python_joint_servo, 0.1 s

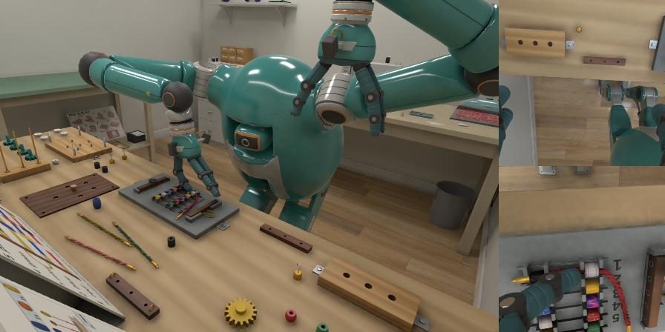R joints 119 54 -79 129 93 -76 12, 363 -25 36, 0 14 -99, 1 99 14, 86, tips 0 -10 143, 12 82 143, -12 104 128. L joints 162 103 -89 118 -52 115 -35, 340 322 294, 0 0 -100, 0 -100 0, 126, tips 0 75 145, 12 -74 147, -12 -74 147. Torso joints 355. Base. Camera 851 517 434, -73 -54 -42, -60 80 4
right.servo_j([2.076, 0.937, -1.384, 2.247, 1.629, -1.319, 0.204])
right.gripper.move(0.086)
right.move_thumb(0.000, -0.010, 0.143)
right.move_index(0.012, 0.082, 0.143)
right.move_middle(-0.012, 0.104, 0.128)
left.servo_j([2.829, 1.805, -1.558, 2.056, -0.902, 2.007, -0.613])
left.gripper.move(0.126)
left.move_thumb(0.000, 0.075, 0.145)
left.move_index(0.012, -0.074, 0.147)
left.move_middle(-0.012, -0.074, 0.147)
torso.move(0.355)
base.move(0.000, 0.000, 0.000)

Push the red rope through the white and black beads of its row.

right.servo_j([2.064, 0.956, -1.386, 2.261, 1.621, -1.315, 0.198])
right.move_middle(-0.012, 0.103, 0.128)
